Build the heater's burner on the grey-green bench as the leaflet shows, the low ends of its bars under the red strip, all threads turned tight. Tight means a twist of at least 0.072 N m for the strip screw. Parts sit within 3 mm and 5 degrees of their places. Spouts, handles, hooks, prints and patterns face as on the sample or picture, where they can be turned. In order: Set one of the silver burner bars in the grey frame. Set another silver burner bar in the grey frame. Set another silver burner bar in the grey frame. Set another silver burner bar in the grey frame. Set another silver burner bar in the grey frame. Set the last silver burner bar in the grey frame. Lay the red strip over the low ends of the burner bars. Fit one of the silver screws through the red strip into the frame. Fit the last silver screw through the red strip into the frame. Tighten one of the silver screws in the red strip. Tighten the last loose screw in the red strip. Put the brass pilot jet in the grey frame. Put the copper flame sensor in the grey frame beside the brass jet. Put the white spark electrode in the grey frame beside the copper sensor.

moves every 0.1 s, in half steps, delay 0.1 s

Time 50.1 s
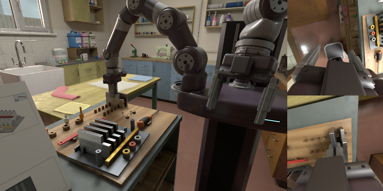C519 R458573458499600499549501587011e498463430 L551540332477595481436500577094e615441355

R505414473
R511426444500498500500
R515450415500496500500
R518474398500496500500
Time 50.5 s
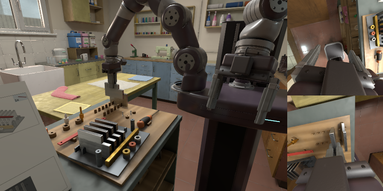C519 R459558449499600500548501588011e506453421 L551540332477595481436500577094e615441355

R517488392499496498500
R517494392497496499500
R519494391497496499500
R519494391498496501500
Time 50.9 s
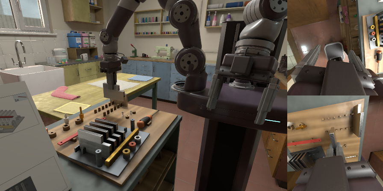C519 R462555430499600500546500589011e510449412 L551540332477595481436500577094e615441355

R518494389498496501500
R518494389498496501500
R519494391497496499500
R519494391497496499500
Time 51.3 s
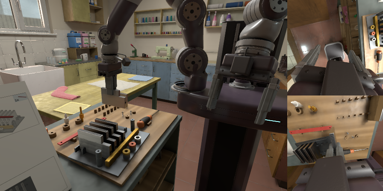C519 R466554404499600501543500590011e516446400 L551540332477595481436500577094e615441355

R518500394498496501500
R516524408498496501500
R512548428
R506554457497498499500
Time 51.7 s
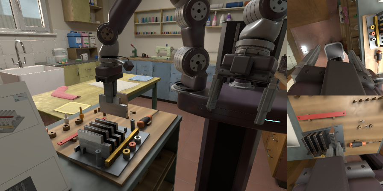C519 R470557383499600501541500591011e514448392 L551540332477595481436500577094e615441355

R505546482
R505526496
hold
hold
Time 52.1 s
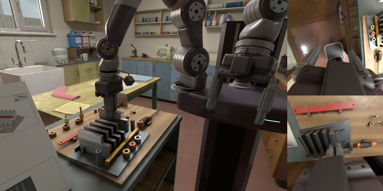C519 R470565380500600500540501591011e510451390 L551541332477596481436500577094e615441354

R503498501
hold
hold
R502498499
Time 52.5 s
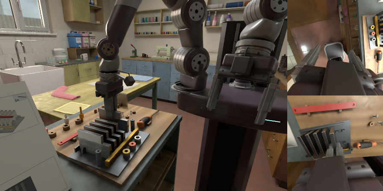C519 R470565380499600500540501591011e509451390 L551540332477595481436500577094e615441354

hold
hold
R502500499
R502502499500502500500
R504506498e488500497 Le500502500
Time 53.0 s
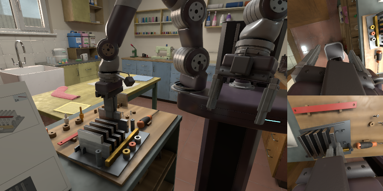C519 R470566380500600500541501591011e509451390 L551540332477596481436500577094e615441355

R504512498
R503518501
R503522501
R502524499498500501500
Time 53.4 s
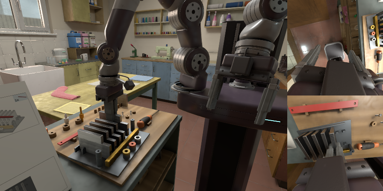C519 R470570380500600500541500591011e505453389 L551541332477596481436500577094e615441355

R502522499
R502512499
R502502499
R502498499500500500500
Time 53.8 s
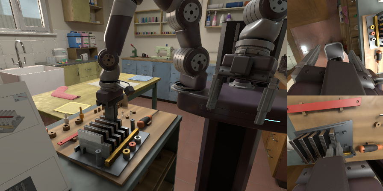C519 R470573380500600499541501591011e503455389 L551540332477596481436500577094e615441355

hold
hold
R502498499500500500510
R502498499500500500505
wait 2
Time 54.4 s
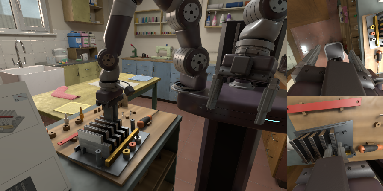C519 R470573379500600499541501591016e503455389 L551541332477596481436500577094e615441355

hold
hold
hold
hold
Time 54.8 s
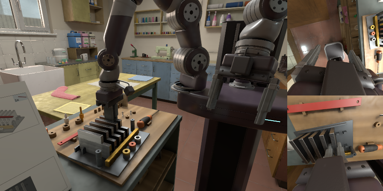C519 R470573379500600499541501591016e503455389 L551540332477596481436500577094e615441355

hold
hold
hold
hold
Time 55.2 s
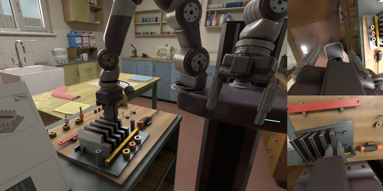C519 R470573379500600499541501591016e503455389 L551540332477596481436500577094e615441355

hold
R503480501
R502458504
R502432513
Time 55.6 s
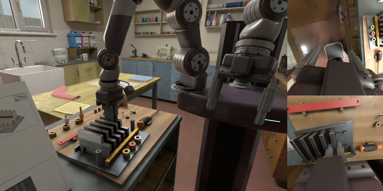C519 R470571380500600499541501591016e506452390 L551541332477596481436500577094e615441355

R503422530500502500508
R500438560
R498464588502502499500
R496488602502502499500
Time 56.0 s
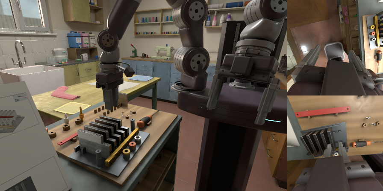C519 R470557388499600498542502591024e515446397 L551541332477596481436500577094e615441355

R497502606502502499500
R497508606502504499500
R496506606
R497506608
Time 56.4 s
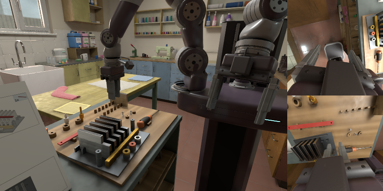C519 R468558411500600498544502590024e513447406 L551540332477596481436500577094e615441355

R498506607503502501500
R498508607502504499500
R497508608
R497508608504502500500
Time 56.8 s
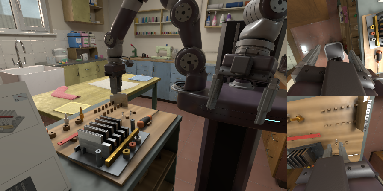C519 R467559433500600498545502589024e509451417 L551540332477595481436500577094e616441355

R497508606504504500500
R496510602
R498514592502502499500
R499524563
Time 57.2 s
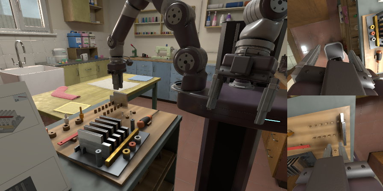C519 R466561455500600499547501588024e506456428 L551540332477595481436500577094e616441355

R500532529
R502522508
hold
hold
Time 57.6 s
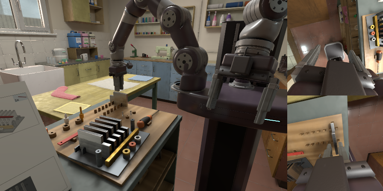C519 R465566462500600499547501588024e504459431 L551540332477595481436500577094e616441355

hold
hold
R498518501501502502500
R496536502
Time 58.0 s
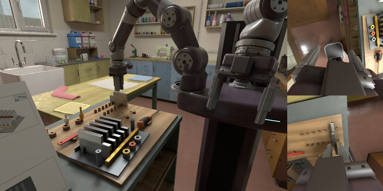C519 R465567462500600499547501588024e503460432 L551540332477595481436500577094e616441355

R497542499
R499536498
R501522497
R504506498501500502500
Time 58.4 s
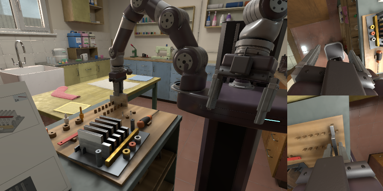C519 R465575462500600499548501588024e500464434 L551540332477595481436500577094e616441355

hold
R502496499500500500476
hold
hold
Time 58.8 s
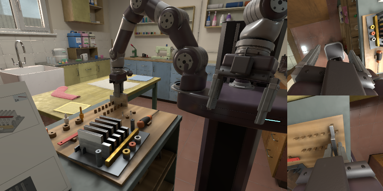C519 R465575462499600500548501588011e500464434 L551540332477595481436500577094e616441355

hold
hold
hold
R502480499
R503456496
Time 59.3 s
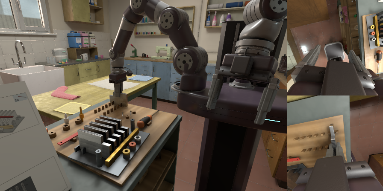C519 R465574462499600499548501588011e501463434 L551540332477595481436500577094e616441355

R503430492500494500500
R504416485500482500500
R505430469500460500500
R507456450500440500500
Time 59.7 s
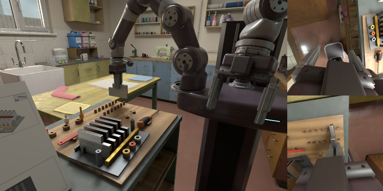C519 R465559459499600500535501594011e507455427 L551540332477595481436500577094e616441355

R507480441500430500500
R507494441500430500500
R507500441499430498500
R507500441500428500500
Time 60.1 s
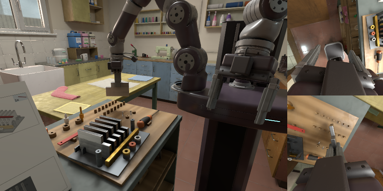C519 R467557446499600500484500599011e510451420 L551540332477595481436500577094e616441355

R507500441500428500500
R507500441500430500500
R507498441500430500500
R507498441498428501500
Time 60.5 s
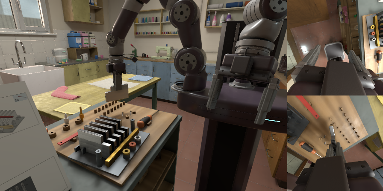C519 R468558434499600500436499577011e512449414 L551540332477595481436500577094e616441355

R507500441497428499500
R507500441499430498500
R507500441500430500500
R507500441500430500500
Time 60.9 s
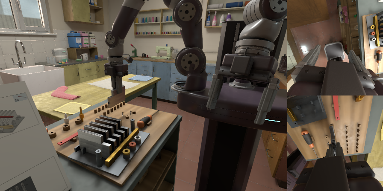C519 R469558421499600500406499535011e514448409 L551540332477595481436500577094e616441355

R507500441500430500500
R507500441498428501500
R505500442498428501500
R508500443500430500500
